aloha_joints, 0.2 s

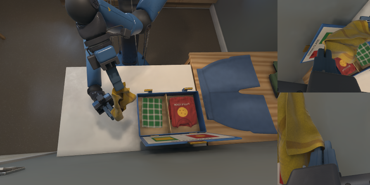R joints 0 16 51 147 -64 -144, 650 -109 327, 70 48 53, 57 -82 0, 6. L joints -45 43 96 -48 -111 -48, 589 -73 529, 66 33 -68, -61 -30 -74, 2. Torso joints 821. Base. Camera 751 -47 947, -31 9 -95, 6 100 7
[-0.784, 0.754, 1.669, -0.843, -1.936, -0.842, 0.02, 0.004, 0.279, 0.896, 2.568, -1.116, -2.508, 0.07, 0.821, 0.000, 0.000, 0.000]

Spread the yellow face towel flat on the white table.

[-0.784, 0.754, 1.669, -0.844, -1.935, -0.840, 0.00, 0.011, 0.245, 0.957, 2.547, -1.085, -2.485, 0.09, 0.821, 0.000, 0.000, 0.000]
